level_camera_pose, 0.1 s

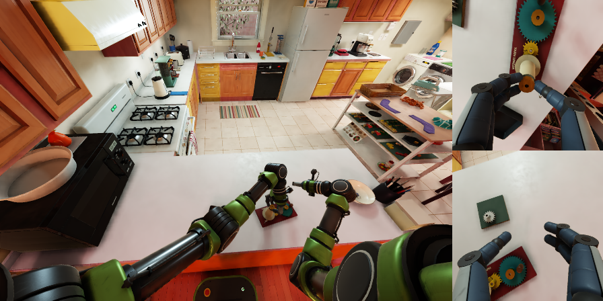R 427 738 446, 7 82 57, 99 2 -15, 54, tips 0 -36 146, 12 35 147, -12 35 147. L 247 768 332, -1 100 1, 38 1 -92, 17, tips 0 18 145, 12 -16 146, -12 -17 146. Base. Camera 1808, 0 72 69, 100 -1 0
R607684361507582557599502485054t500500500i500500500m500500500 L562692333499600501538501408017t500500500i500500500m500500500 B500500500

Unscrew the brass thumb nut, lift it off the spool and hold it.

R607684361507582557599502485055 L562692333500600500582500443002t500489496i500506498m500506498
